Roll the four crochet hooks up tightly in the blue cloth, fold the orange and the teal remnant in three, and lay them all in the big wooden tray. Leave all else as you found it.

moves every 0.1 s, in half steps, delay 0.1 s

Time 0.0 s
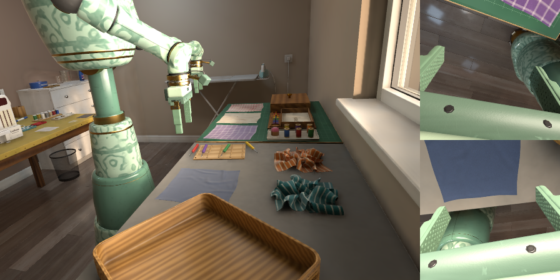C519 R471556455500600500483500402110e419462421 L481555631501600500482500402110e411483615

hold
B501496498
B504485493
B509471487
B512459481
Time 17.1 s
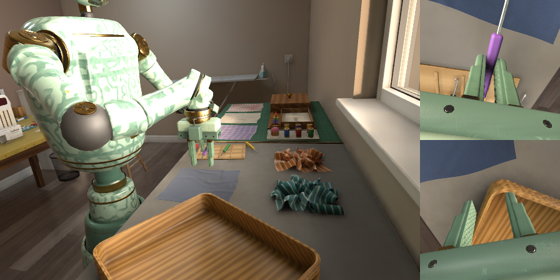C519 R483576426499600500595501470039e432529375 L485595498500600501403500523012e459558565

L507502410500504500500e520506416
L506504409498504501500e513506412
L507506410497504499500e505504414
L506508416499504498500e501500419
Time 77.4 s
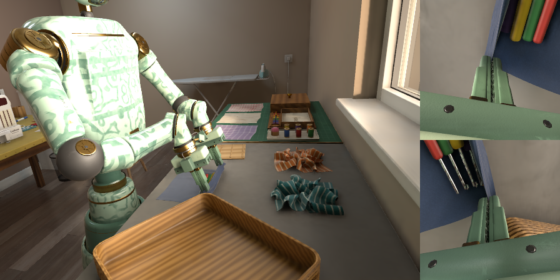C519 R483602436535593490589464473002e421548383 L497602481535593489411537528001e461559556

R480502506494500483500 L481502507495500484500
R480502506494500483500 L481504507494500483500
R480506506495500484500 L481504507495500482500
R483506503496500486500 L483506506497500483500
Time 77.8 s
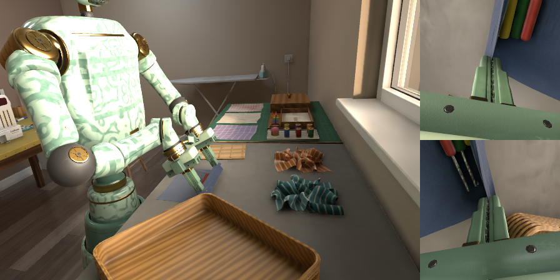C519 R478603437546588486584452475002e415551383 L492603482546587485416549526001e457560561

R486506504496500486500 L486506504497500488500
R489506502498500489500 L490506504496500490500
R492504503498500494500 L492504503498500494500
R497502502498500497500 L497502502500500496500
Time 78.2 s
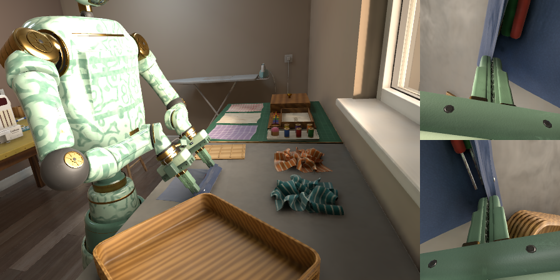C519 R476604438554583484579444475002e411553383 L490604483554583483421556524001e453561564

hold
hold
hold
hold
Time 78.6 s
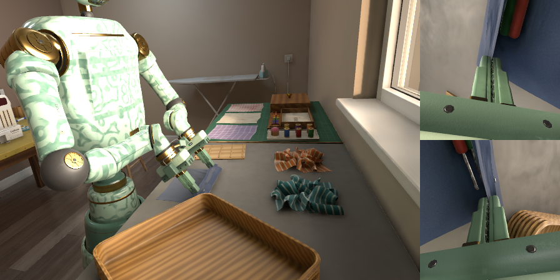C519 R476604438554582484579443476002e411553383 L489604483555582483422557524001e453561564

hold
hold
hold
hold
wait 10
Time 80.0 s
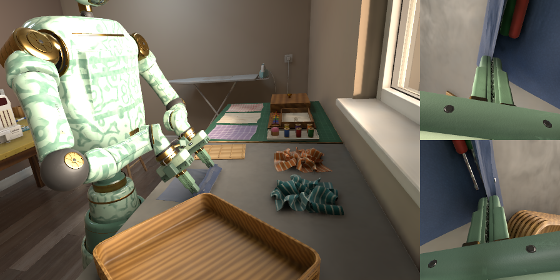C519 R476604438554582484579443476002e411553383 L489604483555582483422557524001e453561564

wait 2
R494500502 L496502500
R489502502499502498500 L491502501
R489504502500502500500 L489504502501500502500
R492504503 L490504504
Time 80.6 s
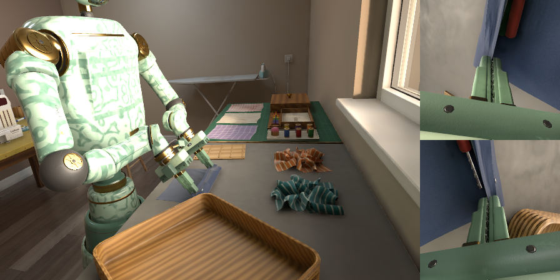C519 R474605438555582483578443475002e410554383 L488605483554582483422557525001e452562564

R492506503500500504500 L490506504500500504500
R491508501500500504500 L492508503502500506500
R494506502
L498502501
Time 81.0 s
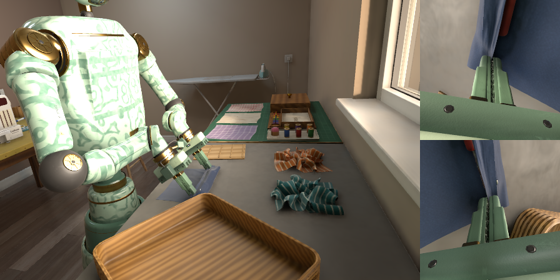C519 R473606439552584484580445475002e410554384 L487606484552584484420554525001e452562565

hold
hold
hold
R496498500504500510510 L495496503503498508510
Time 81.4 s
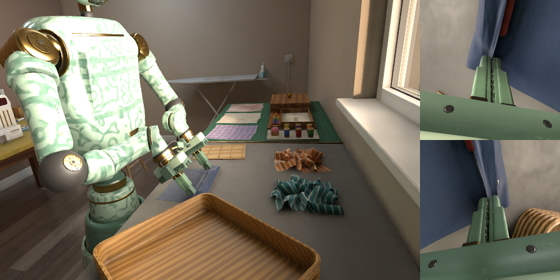C519 R473606439552584484580445475002e410555384 L486606484552584484420554525001e452562565

R491496501506500520514 L490496504505498516514
R490498504507500522500 L489498502506500520500
R489502505507500522504 L489502502507500522504
R489504502507500522500e518490498 L488504503507500522500
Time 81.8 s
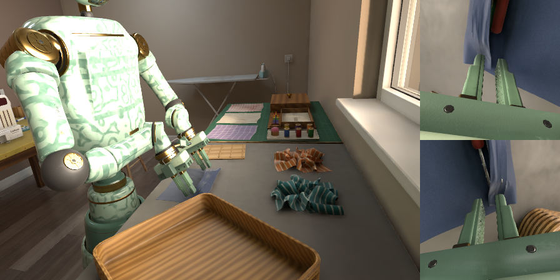C519 R471606440541590487586457473020e411554384 L485606484541590487414543526019e452562563

R488504503507500522500 L488504503507500522500
R486504504507500522500 L486504504507500522500
R484504505507500522500 L484504505507500522500
R483504506507500522500 L482504505507500522500
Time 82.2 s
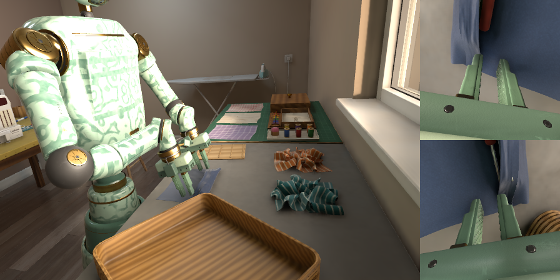C519 R468607440526596492592473472020e414552384 L482607485526596492408527528019e452563560

R481502507507500522500 L482502505506500520500
R478500507506500520500 L480498506505500518500
R478496507503500517500 L478498507505500516500
R486496504502500511500 L486498504504500510500
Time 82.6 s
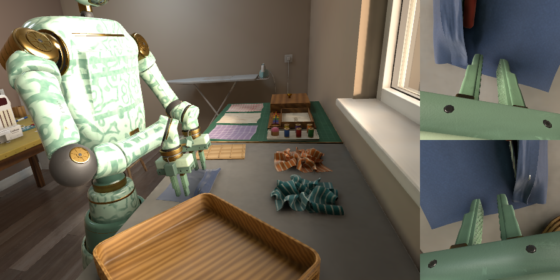C519 R464608442511599497595489471020e416552384 L478608487512599496405512529019e453563558

R496498500502500503500
R500500500
hold
hold
hold
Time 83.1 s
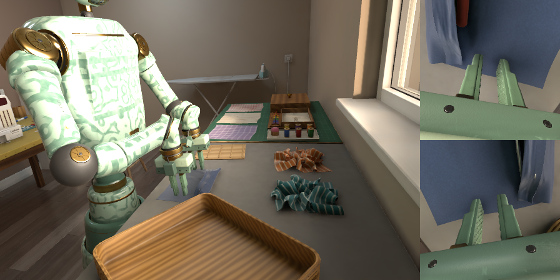C519 R463607442508600498595492471020e416551384 L477607487509600497405509529019e453563557

R501490502503500501504 L502492499497500502504
R504482502506500498511 L503486498494500506511
R510476505509500499500 L505480497493500507500
R514476508512500500507 L508478495490500506506
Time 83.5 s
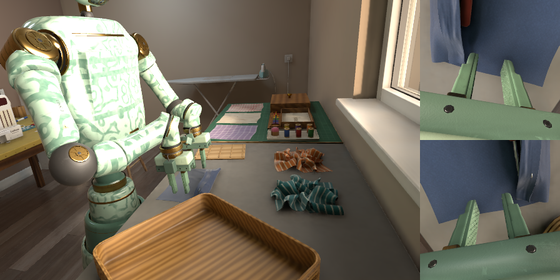C519 R463605442508600501595492470031e416551383 L477606487506600495405508529030e454563558

R520478513513500501500 L510480494488500507500
R523484518513500501506 L510482494491500508506
R527488523513498501500 L512484493491500508500
R529490524512498500506 L514488491491502508505
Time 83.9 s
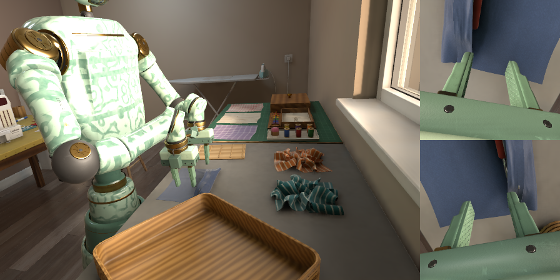C519 R468601446507599510595496470044e418549383 L479601485501599487404504529042e456561559

R532492525510500501500 L512490490491500508500
R531494527511500502503 L512492490491500508505
R532498525510500501500 L514492489493500507500
R533504522509500499500 L516494488493500504504
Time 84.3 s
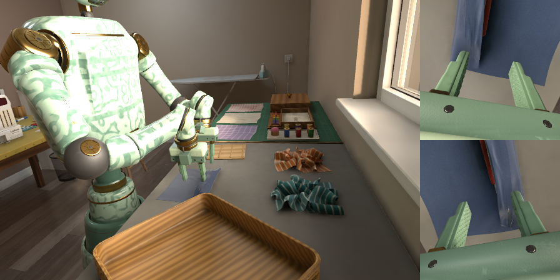C519 R475599451506598518596500471053e423549387 L482600483495598481404500529052e458560559

R531510519508500497500 L518496487492500503500
R528516518508500497500 L518496487494500502500
R520522516 L515496486497500502500
R512526511503500498500 L510498486497500502500
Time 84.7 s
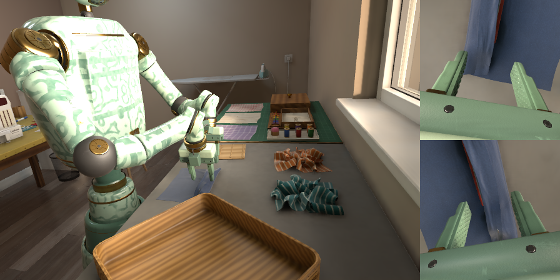C519 R482602455507597524596500471053e425550391 L486599480492597477404500529056e459560557

R504526507 L506500491497500499500
R500524504 L502500496
R499522503 L501498497
R500516500
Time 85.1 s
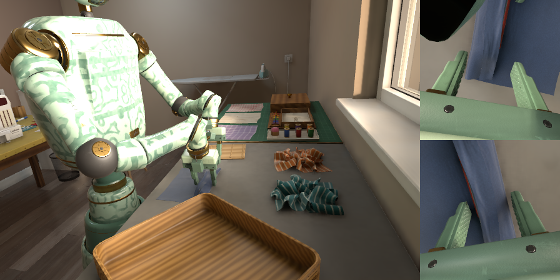C519 R483608457507597525596500471053e425552394 L488599478492597475404500529056e460560555

R500508500
hold
hold
hold
hold
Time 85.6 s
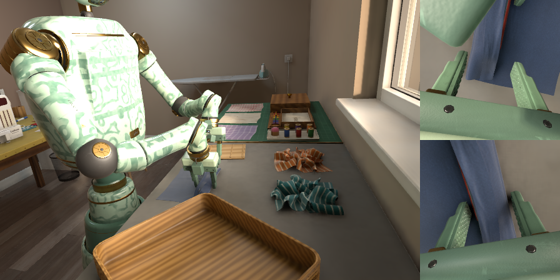C519 R483610457508597525596500471053e424553395 L488598478492597475404500529056e460560555

R500498500500500500497
hold
R500500500500500500497
hold
R498500501500500500497
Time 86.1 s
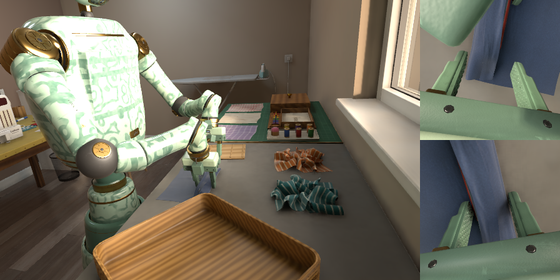C519 R483610457508597524596500471047e424553395 L488598478492597475404500529056e460560555

R498498501
R500498500500500500497
hold
R499500498500500500497
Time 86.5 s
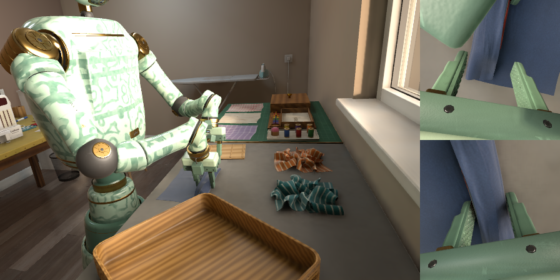C519 R483610457507597524596500471041e424553395 L488598478492597475404500529056e460560555

hold
R498498501500500500497
hold
hold
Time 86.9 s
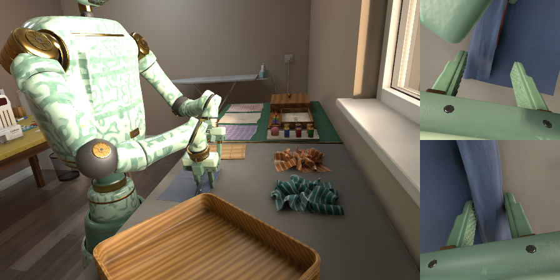C519 R483610457507597524596500471036e424553395 L488598478492597475404500529056e460560555

R500500500
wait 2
R500498500500500496500 L499500498500500504500
R500496500498500489500 L499500498502500506500
R498494501495500484500 L501498497504500510500
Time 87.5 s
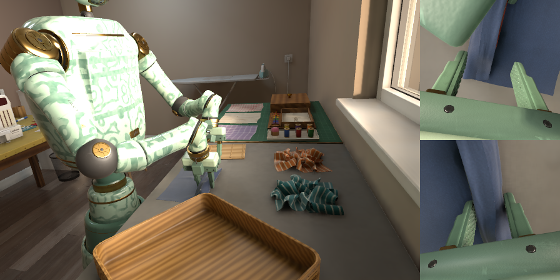C519 R483610457509597524596499471036e424553395 L488599478491597475404499529056e460560555

R498494501493500481500 L501496497505500511500
R498494501494500480500 L501498497504502514500
R498492501494500480500 L501498497504502514496
R497492499493500478500 L502496496505500516500
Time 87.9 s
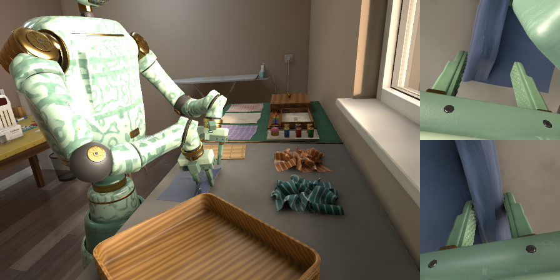C519 R483609457521596520595485471036e421555393 L488598477483596478405490529056e464558552

R498492501493500478500 L502492496505500516500
R500492500493500478500 L502492496505500516500
R498494501493500478500 L502492496505500516497
R498492501494500480500 L502492496503500517500
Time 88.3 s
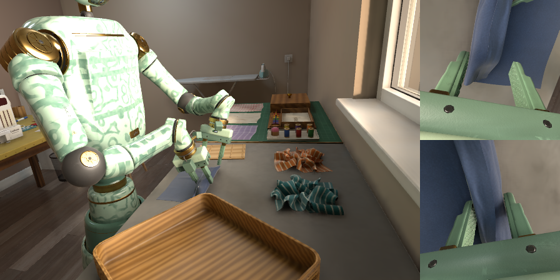C519 R483607457536592515591469472036e416556392 L488597477472594482407478529052e468555549

R498492501494500480500 L501492494503500517500
R497494499493500478500 L504492495505500516500
R498494501493500478500 L505492492506500517497
R498492501493500478500 L503494493506500517500
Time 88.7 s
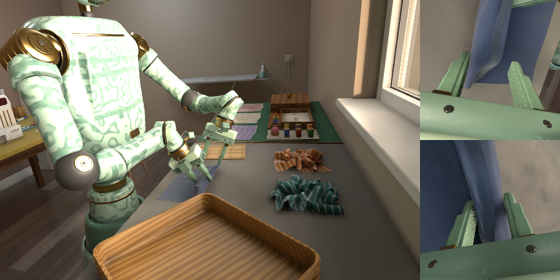C519 R482606457550586511585454474036e412558392 L489596475460591485410465528049e473552545

R498492501493500478500 L503496493506500517500
R498494501494500480500 L501496494505500518500
R500494500494500480500 L501496494505500518500
R497496499493500478500 L501498494506500517500
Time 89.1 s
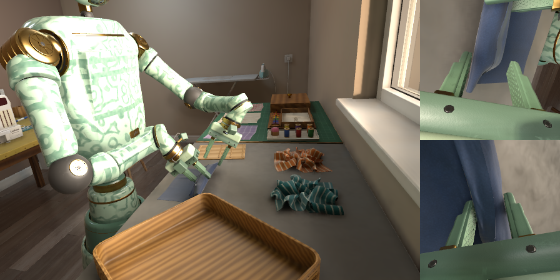C519 R482604457563577507576440476036e408560392 L490595474448585489416452526046e477548539

R497496499493500478500 L500498496506498517497
R498496501494500480500 L499500498505500516500
R498496501495500484500 L501500497504500514500
R498496501497498488500 L501500497502500511500
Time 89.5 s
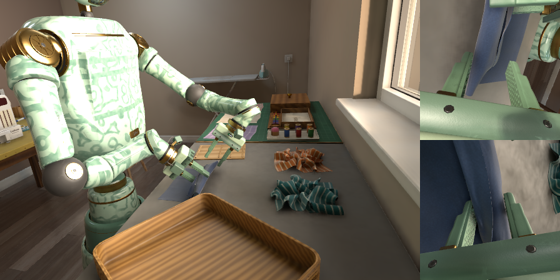C519 R482604457574567504566428479036e404562393 L490595473437578493423440524043e479545533

R498496501497500492500 L499500498502500506500
R500498500500500496500 L498500501502500503500
hold
hold
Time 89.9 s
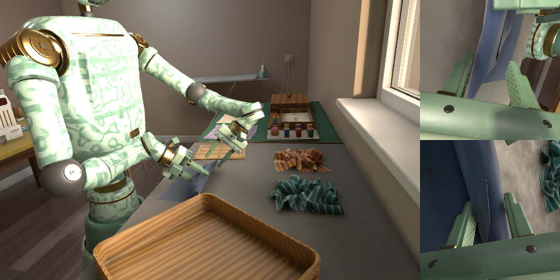C519 R482603457578562503561423481036e403562393 L490595473433574494427435523043e480543530

hold
hold
R498498501 L498500494500500500497
L497502488500500500494
L494502483
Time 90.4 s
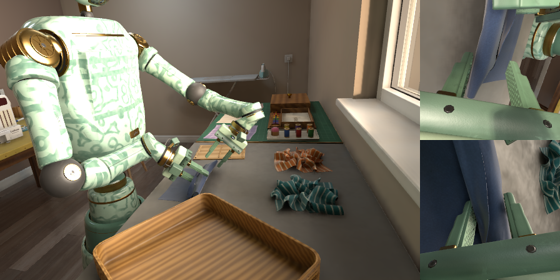C519 R482603457579562503561423481036e403562392 L490595472433574494427435522040e480543529

R498496501 L491504482499500498496
R498494501 L491506486
R500492500 L490506492
R499490498498500501500 L489506498e488512500
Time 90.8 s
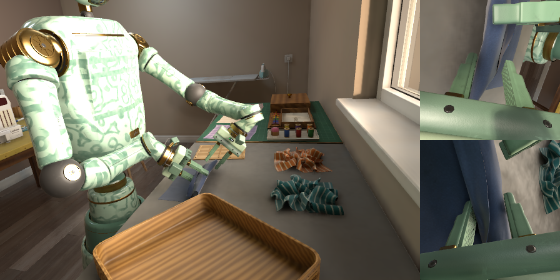C519 R482602457579562503561423481036e403562393 L488596469433574494427436523033e479543526

R499488498 L485508502
R500490500500500500500 L484510505
L487512506
L489514505
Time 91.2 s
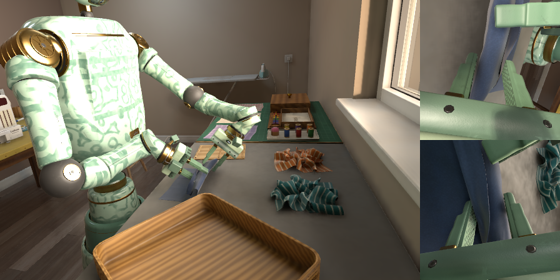C519 R482601457578562503562423481036e403562392 L486598469433574494427436523033e477546527

L488514503
L488512503
R498498501 L488512503
L489514505
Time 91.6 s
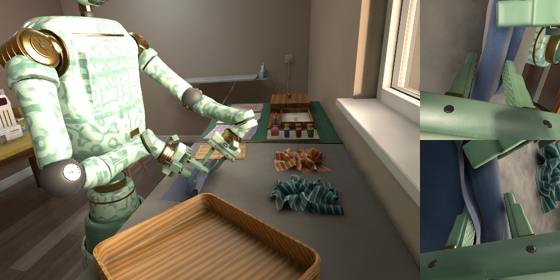C519 R482601457578562503562424481036e403562392 L483601470433574494427436523033e475548528

L489514505
L489512502
L489510502
L492506503
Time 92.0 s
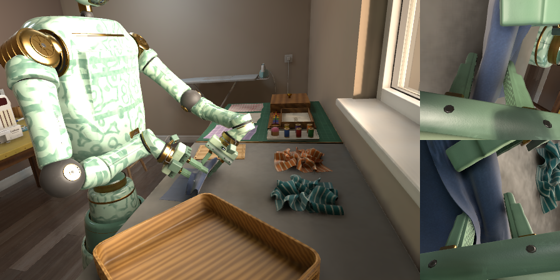C519 R482600457578562503562424481036e403562392 L481604470433574494427436523033e473550529

L497504502
L498502501
hold
hold
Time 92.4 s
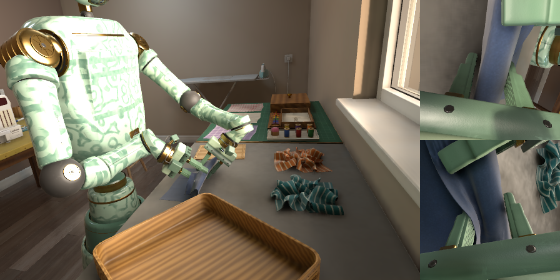C519 R482600457578562503562424481036e403562392 L480605471433574494427436523033e473551530

hold
L498494501
L498490501
L500490500
L503490501500498500500
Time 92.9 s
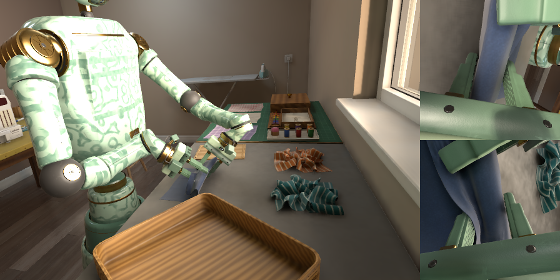C519 R482600457578562503562424481036e403562392 L480604471433574494427436523033e473551531

L504490500
L506492498
hold
L502498499
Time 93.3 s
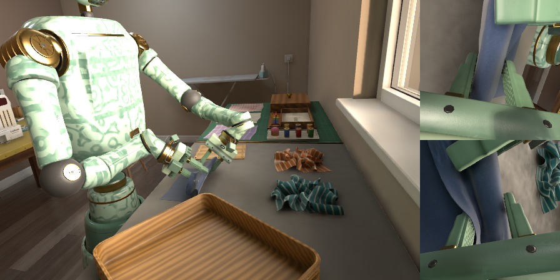C519 R482600457578562503562424481036e403562392 L481602471433574493426436522033e474550531

hold
hold
L498498501500500500497
L498498501500500500496
hold
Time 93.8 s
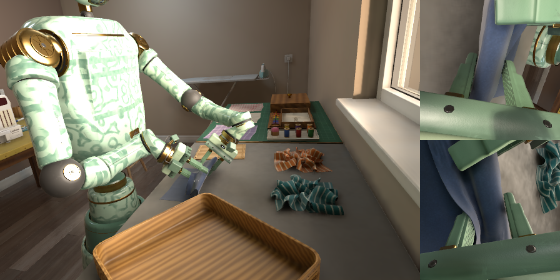C519 R482600457578562503562424481036e403562392 L481602471433574493427436522032e474550531

L500500500500500500497
hold
L500500500500500500497
hold
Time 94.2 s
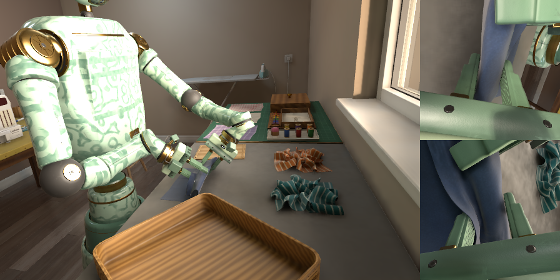C519 R482600457578562503562424481036e403562392 L481602471433574493427436522027e474550531

hold
hold
hold
hold
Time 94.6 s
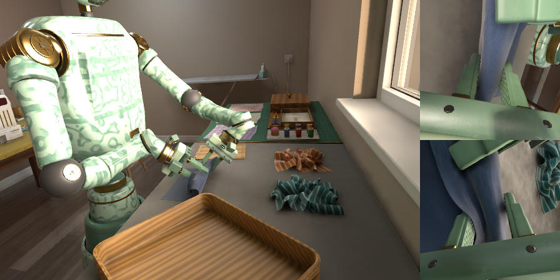C519 R482600457578562503562424481036e403562392 L481602471433574493427436522025e474550531

hold
hold
hold
L499498498500500500500
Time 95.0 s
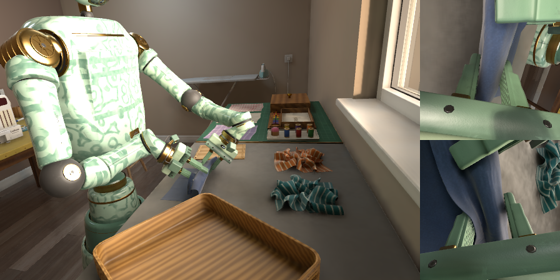C519 R482600457578562503562424481036e403562392 L481602471433574493427436522025e474550531

hold
hold
L500500500
hold
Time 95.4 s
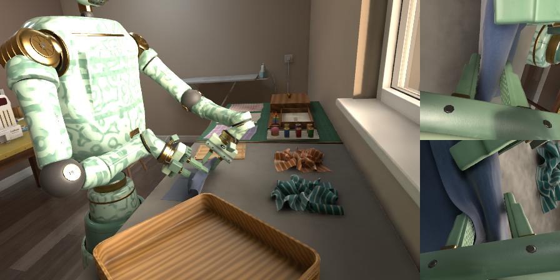C519 R482600457578562503562424481036e403562392 L481602471433574493427436523025e474549530

hold
hold
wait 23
R498500501500500500507
hold
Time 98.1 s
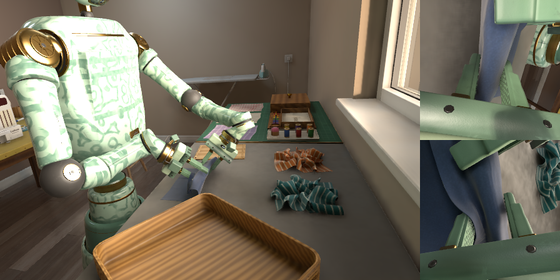C519 R482600457578562503562424481036e403562392 L481602471433574493427436523025e474549530

hold
hold
hold
hold
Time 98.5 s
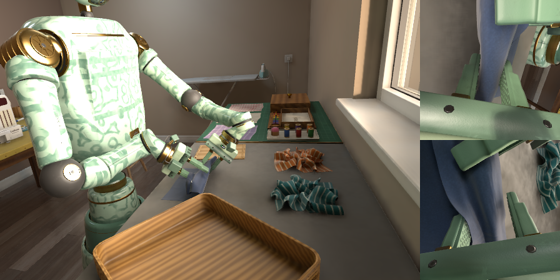C519 R482601457578562503562424481043e403562392 L481602470433574493427436523025e474549530

hold
hold
hold
hold
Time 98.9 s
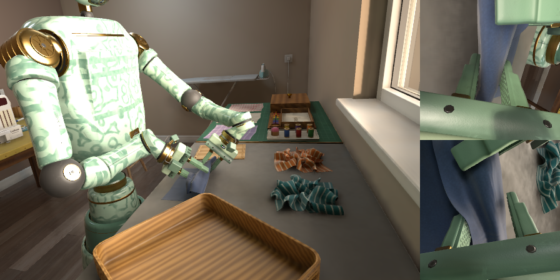C519 R482601457578562503562424481043e403562392 L481602470433574493427436523025e474549530

hold
hold
hold
hold
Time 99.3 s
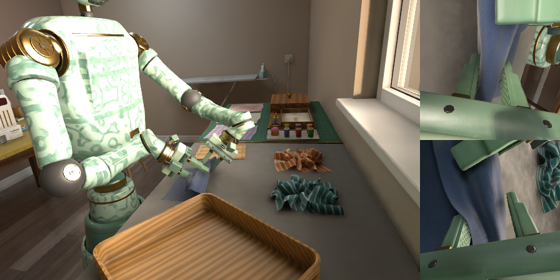C519 R482601457578562503562424481043e403562392 L481602471433574493427436523025e474549530

hold
hold
hold
hold
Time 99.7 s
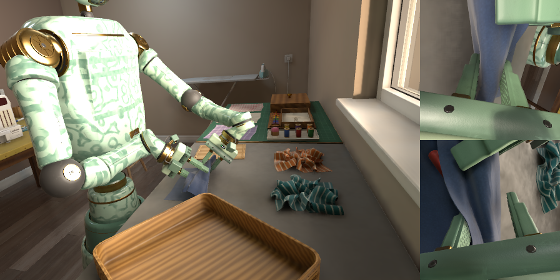C519 R482601457578562503562424481043e403562392 L481602471433574493427436522025e474549530

hold
hold
hold
hold
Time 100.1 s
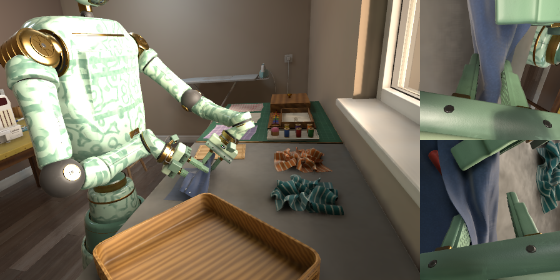C519 R482601457578562503562424481043e403562392 L481602471433574493427436522025e474549530

hold
hold
hold
hold
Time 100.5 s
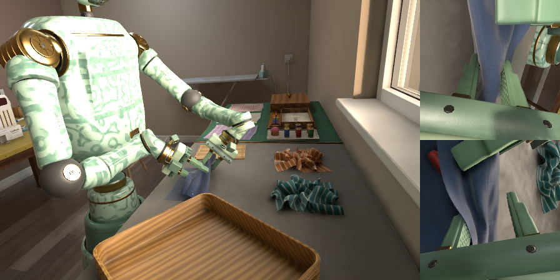C519 R482601457578562503562424481043e403562392 L481602470433574493427436522024e474549530

hold
hold
hold
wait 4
L498498501500500500497
